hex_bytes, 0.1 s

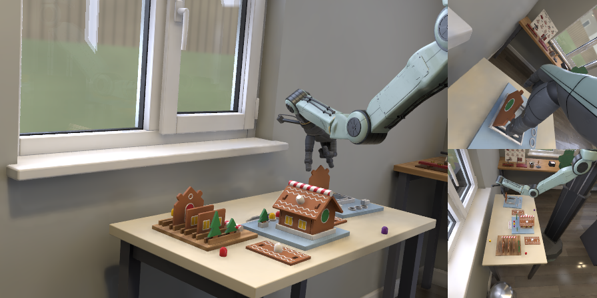R 379 372 2037, 14 98 -12, 75 -3 66, 74, tips 20 -7 149, 20 120 150, 8 53 89, -13 49 79. Base. Camera 501, 1 17 99, 100 -8 0

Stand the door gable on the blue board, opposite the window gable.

7EB8087708008008005B3800800800800800800800800800800800800800800800
